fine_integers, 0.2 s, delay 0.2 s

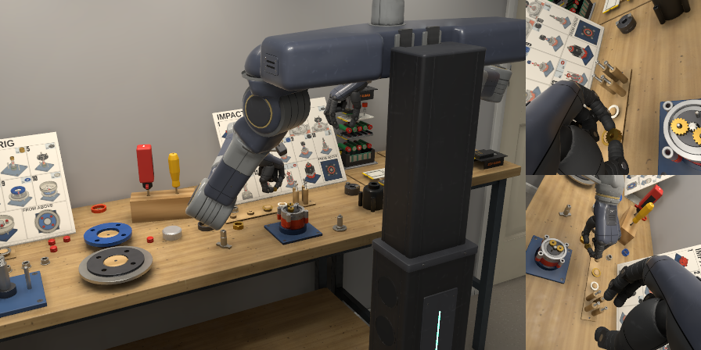R 495 -205 275, -1 0 -100, 31 95 -1, 32, tips 15 24 125, 24 70 125, 6 71 125, -10 40 66, -22 39 60. L 514 17 98, 1 -1 -100, -52 85 -1, 4, tips 18 -33 106, 18 -60 108, 6 -44 65, -10 -41 58, -21 -41 53. Base. Camera -897 683 743, 85 -38 -36, -42 -91 -2
49452,-20471,27470,-4840,-30963,72,3169,1509,2355,12459,2355,6995,12513,616,7054,12539,-987,4014,6617,-2159,3932,5993,51355,1654,9767,-8545,30170,-203,379,1768,-3278,10625,1842,-5951,10787,616,-4363,6465,-1014,-4076,5804,-2146,-4077,5268,0,0,0

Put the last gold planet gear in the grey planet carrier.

49379,-20448,27493,-4843,-30972,75,3175,1521,2272,12420,2426,7027,12522,613,7082,12498,-1044,4018,6659,-2140,3943,5995,44345,-1083,10344,-12389,28738,-595,0,1758,-3537,10499,1834,-5552,10609,615,-4466,6396,-1002,-4266,5712,-2138,-4166,5171,3,-8,3
